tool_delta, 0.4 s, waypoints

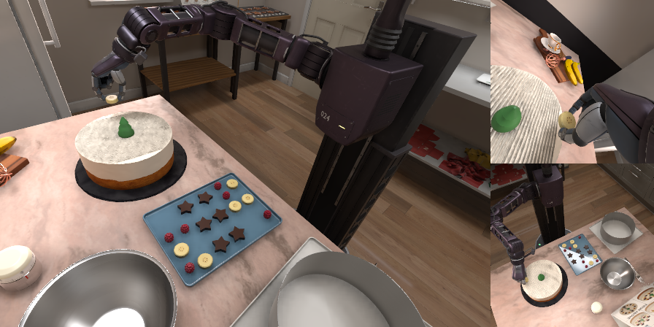R -319 361 635, -3 100 -1, -96 -3 -26, 16, tips 13 19 104, 13 58 105, 5 37 60, -8 35 53, -18 33 48. Base. Camera 527, 7 66 75, 99 -11 0

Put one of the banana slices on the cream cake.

R500498552500501500485t500503500i500497499m500500500r500500500l500500500 B500500500
